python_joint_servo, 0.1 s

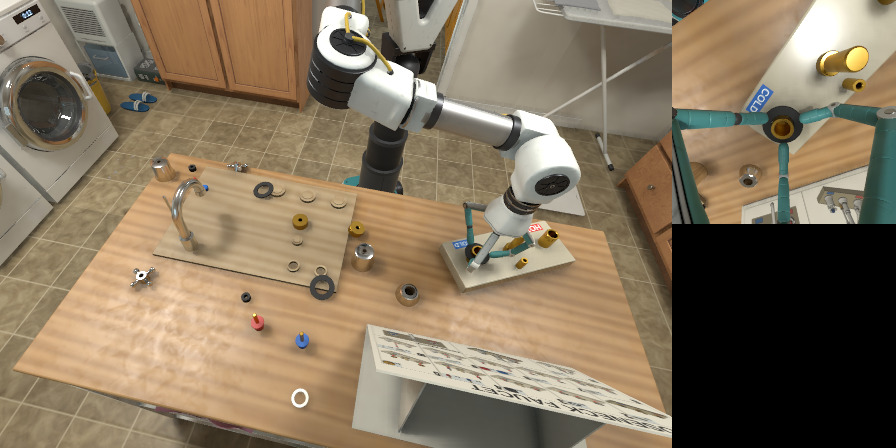R joints 81 27 -97 91 82 -79 61, 609 -77 44, -1 0 -100, 100 7 -1, 46, tips 0 -30 170, 26 15 171, -25 14 170. Torso joints 426. Base. Camera 864 -537 698, -54 23 -81, 32 95 5
arm.servo_j([1.416, 0.471, -1.700, 1.587, 1.425, -1.380, 1.069])
arm.gripper.move(0.046)
arm.move_thumb(0.000, -0.030, 0.170)
arm.move_index(0.026, 0.015, 0.171)
arm.move_middle(-0.025, 0.014, 0.170)
torso.move(0.426)
base.move(0.000, 0.000, 0.000)

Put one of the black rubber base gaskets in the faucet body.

arm.servo_j([1.381, 0.460, -1.713, 1.561, 1.395, -1.350, 1.063])
arm.gripper.move(0.031)
arm.move_thumb(0.000, -0.027, 0.169)
arm.move_index(0.023, 0.011, 0.170)
arm.move_middle(-0.023, 0.012, 0.170)
